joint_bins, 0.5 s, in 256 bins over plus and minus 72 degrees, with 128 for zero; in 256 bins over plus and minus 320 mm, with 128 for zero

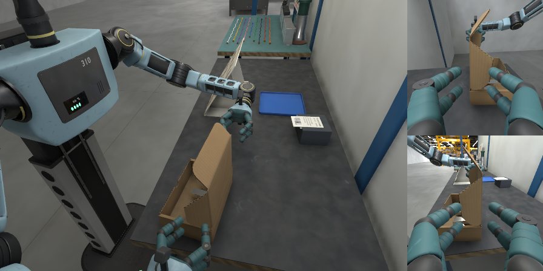R joints 33 41 -29 65 129 -87 -5, 511 -196 965, 0 99 -17, 100 1 1, 42, tips 18 -29 131, 19 29 131, -19 29 131, -19 -29 131. L joints 31 41 -30 71 129 -81 -2, 509 166 965, 1 -98 -18, -100 -1 -1, 42, tips 18 29 131, 19 -29 131, -19 -29 131, -19 29 131. Torso joints 722. Base. Camera 653 -423 1435, -31 72 -62, 94 35 -6

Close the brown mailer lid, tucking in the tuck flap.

133 124 126 122 126 127 126 96 128 128 128 128 128 128 128 128 128 128 128 128 131 124 127 124 126 128 126 95 128 128 128 128 128 128 128 128 128 128 128 128 128 128 128 128
